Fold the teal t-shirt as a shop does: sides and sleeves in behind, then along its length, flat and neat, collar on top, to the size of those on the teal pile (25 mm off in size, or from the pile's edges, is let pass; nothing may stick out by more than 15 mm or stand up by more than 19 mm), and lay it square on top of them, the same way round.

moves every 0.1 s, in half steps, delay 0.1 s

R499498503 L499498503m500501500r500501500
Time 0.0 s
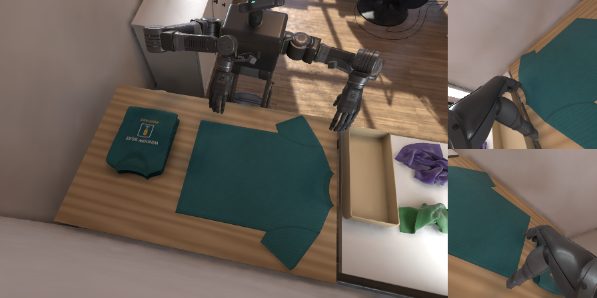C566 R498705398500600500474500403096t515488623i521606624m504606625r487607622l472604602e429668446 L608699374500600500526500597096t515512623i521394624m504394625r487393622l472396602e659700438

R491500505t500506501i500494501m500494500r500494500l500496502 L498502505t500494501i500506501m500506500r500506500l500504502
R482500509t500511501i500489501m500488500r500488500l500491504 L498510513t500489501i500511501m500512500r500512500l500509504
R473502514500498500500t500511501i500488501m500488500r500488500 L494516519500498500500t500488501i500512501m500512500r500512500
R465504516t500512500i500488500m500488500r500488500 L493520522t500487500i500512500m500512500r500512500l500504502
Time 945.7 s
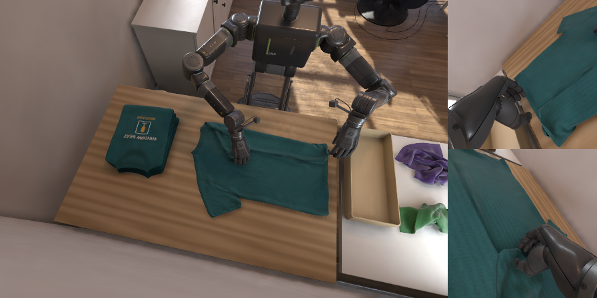C566 R521764356500600500532500405022t515528624i521565626m504565625r488566621l472568609e462698437 L615725351501600503533497594036t515478624i521428626m504428625r488427622l473425609e675715416

Ri500494500m500495500r500496500
R498498505t500504500i500494500m500495500r500496500l500495500
Rt500504500i500494500m500495500r500496500l500495500
R498500505i500493500m500495500r500496500l500495500
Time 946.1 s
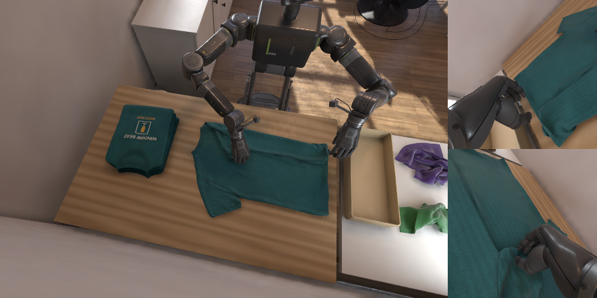C566 R520764356500600500532500405009t515533624i521557626m504558626r488560621l473560609e462698438 L615725351501600503533497594036t515478624i521428626m504428625r488427622l473425609e675715416

Rt500504500i500493499m500495499r500496500l500494500
R498500505t500504500i500493499m500494500r500496500l500494500
R498498505t500505500i500494499m500495500r500496500l500494500
Rt500505500m500495500r500495500l500494500
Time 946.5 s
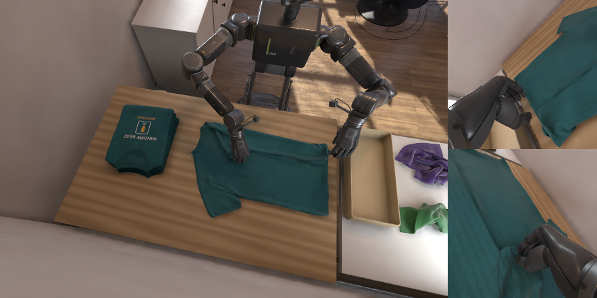C566 R520764357500600500532500405001t515536625i521551626m504552626r488556621l472554610e462698438 L615725351501600503533497594036t515478624i521428626m504428625r488427622l473425609e675715416

Rt500506500m500495500r500495500
Rt501509497i499495498m500497498r500493500
Rt503524491i498487494m500493496
R497500504t505536483i497480491m501489494
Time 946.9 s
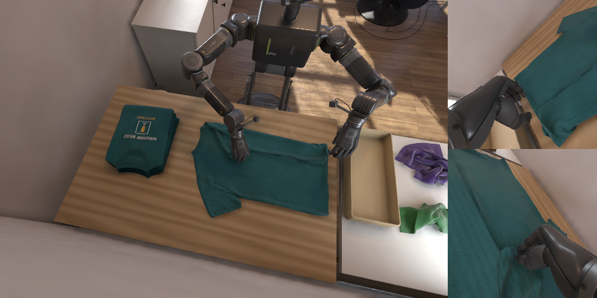C566 R520764357500600500532500405000t514536625i521549625m504550626r487549622l472549610e462698438 L615725351501600503533497594036t515478624i521428626m504428625r488427622l473425609e675715416

Rt506540479i498478489m501489494
hold
hold
Ri497478489
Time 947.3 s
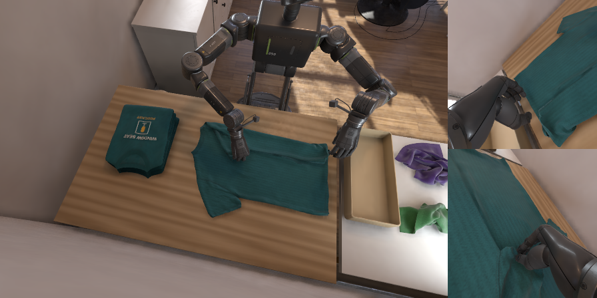C566 R520764357500600500532500405000t515538625i521549625m508549626r488547621l472549610e461698438 L615725351501600503533497594036t515478624i521428626m504428625r488427622l473425609e675715416

hold
Rm497489494
R501494502497500499500
R502486504
R502478504495500498500
R502472504492500498500
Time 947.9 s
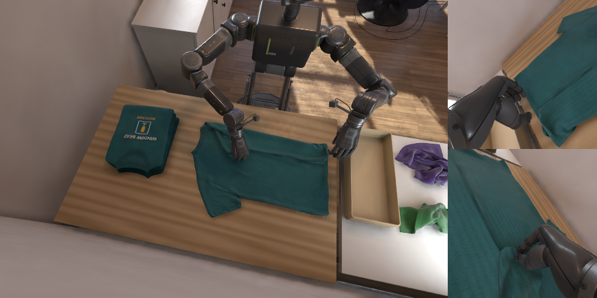C566 R520762357500600499532499405000t515538625i522549625m508549626r488547621l472549610e461698439 L615725351501600503533497594036t515478624i521428626m504428625r488427622l473425609e675715416

R503472505493500495500
R503472505493500490500
R500474504493500488500
R500476504495500487500
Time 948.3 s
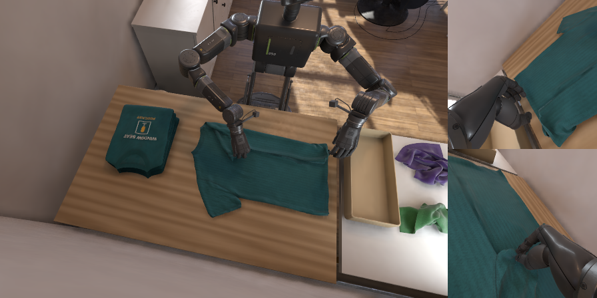C566 R521757358505600493531492405000t515538625i522549625m508549626r488547621l472549610e458697441 L615725351501600503533497594036t515478624i521428626m504428625r488427622l473425609e675715416

R500478504495500487500
R502482504493500488500
R502488504494500489500
R502490504497500490500
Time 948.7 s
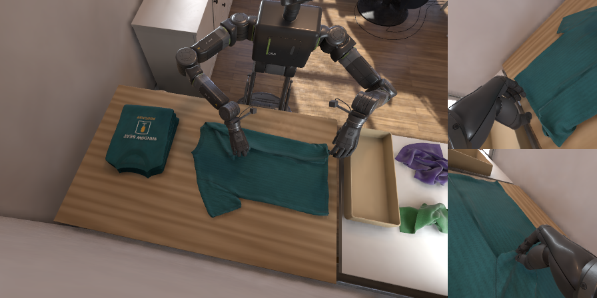C566 R522753358515598489530485406000t515538625i522549625m508549626r488547621l472549610e455698445 L615725351501600503533497594036t515478624i521428626m504428625r488427622l473425609e675715416

R501492502498502492500
hold
hold
hold
R503492501
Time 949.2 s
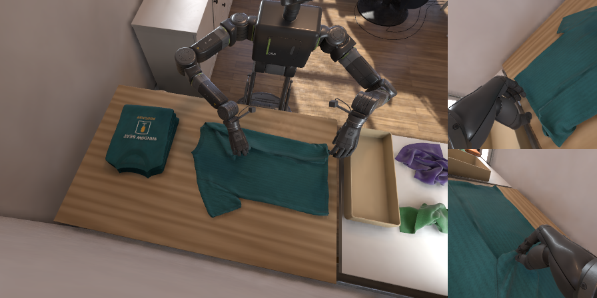C566 R522752358519598488529483406000t515538625i522549625m508549626r488547621l472549610e454699446 L615725351501600503533497594036t515478624i521428626m504428625r488427622l473425609e675715416

R506486499
R509482495e507486492
R510484493
R511490492502498504500
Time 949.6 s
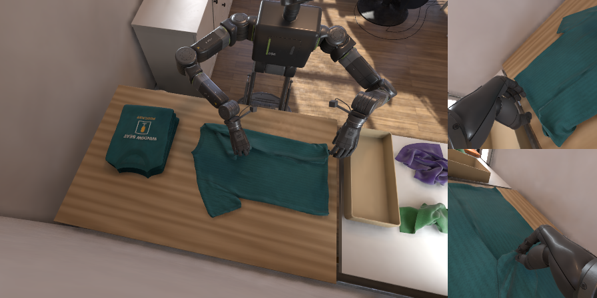C566 R523749357519598488529483406000t515538625i522549625m508549626r488547621l472549610e455697445 L615725351501600503533497594036t515478624i521428626m504428625r488427622l473425609e675715416

R511494490502498508500
R507496487503500510500
R505498488505500509500
R503500489504500507500
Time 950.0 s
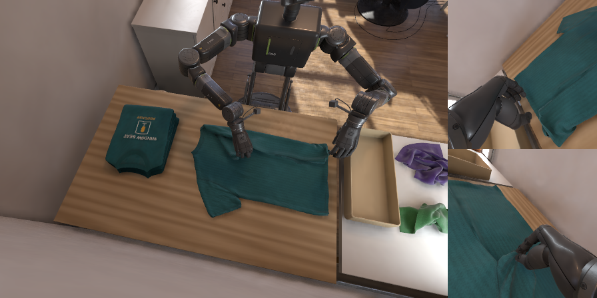C566 R525749354513599490530487406000t515538625i522549625m508549626r488547621l472549610e459695441 L615725351501600503533497594036t515478624i521428626m504428625r488427622l473425609e675715416

R502500492503500505500
R500500496
hold
hold
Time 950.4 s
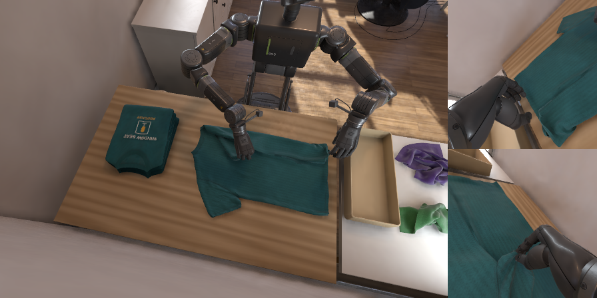C566 R526749352510599493531490405000t515538625i522549625m508549626r488547621l472549610e461694438 L615725351501600503533497594036t515478624i521428626m504428625r488427622l473425609e675715416

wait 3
R495500503502500504500
R489504506504502507500
R485508506507502510500
R483512507508502511500
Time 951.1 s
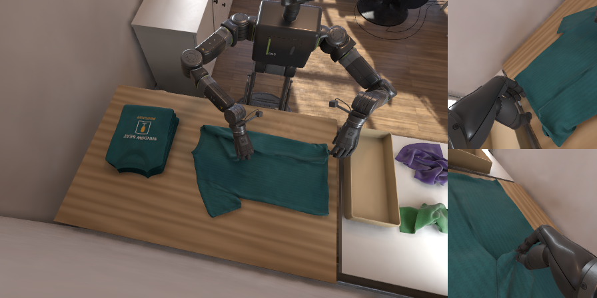C566 R525750353508600494531492405000t515538625i522549625m508549626r488547621l472549610e462694438 L615725351501600503533497594036t515478624i521428626m504428625r488427622l473425609e675715416

R482514505510504511500
R481516508512504510500
R481518508513504507500
R481520508514504506500
